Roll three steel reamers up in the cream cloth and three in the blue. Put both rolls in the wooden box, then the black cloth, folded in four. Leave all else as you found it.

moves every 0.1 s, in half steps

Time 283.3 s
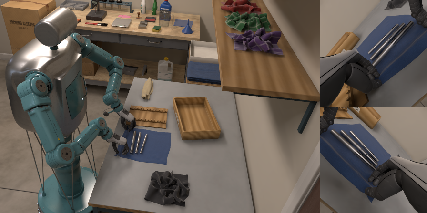C536 R464784529502600500600498493016t515531624i521562626m504563625e408727464 L471784577501600500402501521006t515465624i521445625m504443625e445719654

R506506499 L507504500
R507506497 L509504501
R509508496 L511504502
R510508495t501500500 L512504503
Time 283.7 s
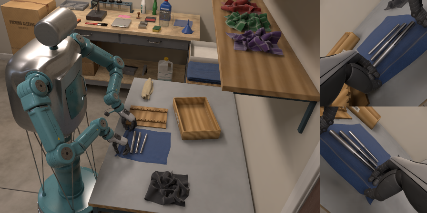C536 R465784529502600500600498493019t515528625i521562626m504562625e409726464 L472784577501600500402501521007t515466624i521445625m504443625e445719654

R510508495t500502500 L512504503
R510508495t500503500 L512504503
R508508495t500504500 L511504502
R507508497498500499500t500504499 L508504503
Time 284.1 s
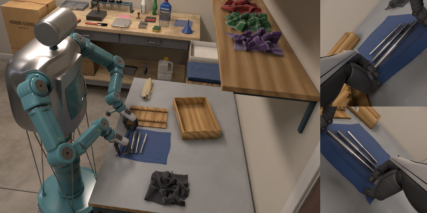C536 R467784528501600501600499493017t515529625i521562626m504562625e410726464 L474784577501600500402501521007t515466624i521445625m504443625e446718654

R505508496t500504499 Le506496499
Rt500504499
hold
Li500499500
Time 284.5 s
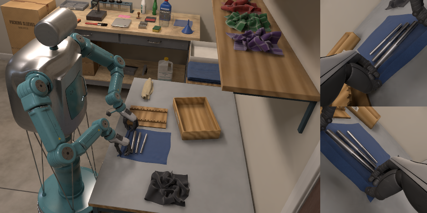C536 R468784528502600500600498493014t516533624i521562626m504562625e410726464 L475784577501600499402501521007t516466624i521445625m504443625e447718654

hold
hold
Rt499500500
Rt499498500i499503500m500503500 L502504501501500498500
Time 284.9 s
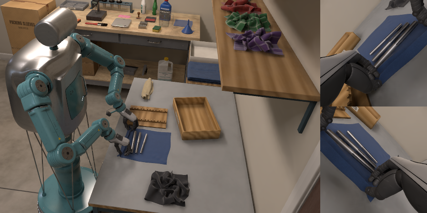C536 R468784528502600500600498493014t516533624i521562625m504562625e410726464 L475784577501600500402501521007t516466624i521444625m504443625e447718654

R497504501t499491500i499509499m500508500 L500504500t500504501i500495501m500496501
R494504501499500497500t499483500i499516499m500513500 L495502497499500497500t500510501i500488501m500489501
R491504504t499482500i500512500 L492502497t500514501i500483501m500485501
R487504502t499484500i501505500e499498497 L488504500t500514500i500486500m500486500
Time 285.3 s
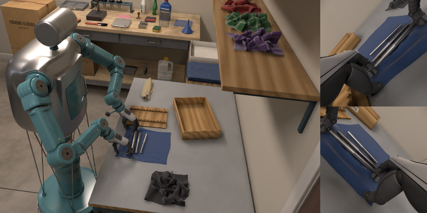C536 R467784528503600500600497493041t514519624i521576625m504574625e409727464 L474784577503600499402503521028t515474624i521431626m504431625e446718654

R487504502t500489500i501500501 L487504502t500512500m500492500
R488504500 L487504502t500511500i500495500m500494500
R487504502t501498500 L487504502t500510500i500495500m500498500
R487504502t501509500i500497499m500498499 L487504502t500507500i500499500
